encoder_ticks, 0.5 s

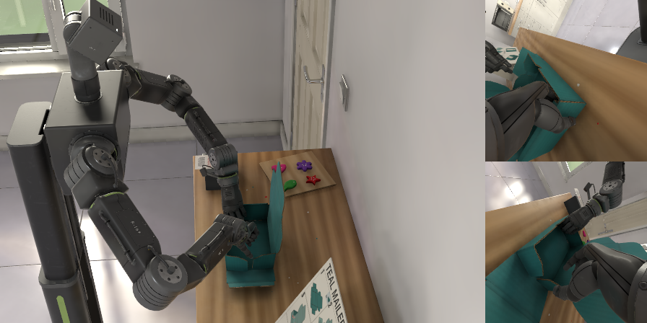R joints 49 55 -81 115 58 -35 -36, 439 -112 95, 38 -1 -92, 1 100 0, 19, tips 12 17 104, 13 62 105, 6 36 62, -8 33 55, -18 33 50. L joints 42 45 -80 107 55 -48 -41, 409 108 20, 27 17 -95, 9 97 21, 6, tips 13 -30 104, 18 -48 106, 3 -48 105, -10 -45 102, -23 -45 92. Torso joints 889. Base. Camera 363 -1424 1397, 4 80 -60, 100 -6 -2
2602,2670,1130,3354,2714,1644,1644,19,12,17,104,13,62,105,6,36,62,-8,33,55,-18,33,50,2525,2563,1143,3260,2675,1499,1582,6,13,-30,104,18,-48,106,3,-48,105,-10,-45,102,-23,-45,92,889,0,0,2048

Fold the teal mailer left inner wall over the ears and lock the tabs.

2586,2652,1130,3322,2680,1671,1640,20,12,17,104,13,62,105,6,36,62,-8,34,54,-18,33,50,2525,2563,1143,3261,2674,1498,1582,0,11,-41,101,18,-42,103,4,-47,105,-10,-42,101,-23,-45,92,889,0,0,2048
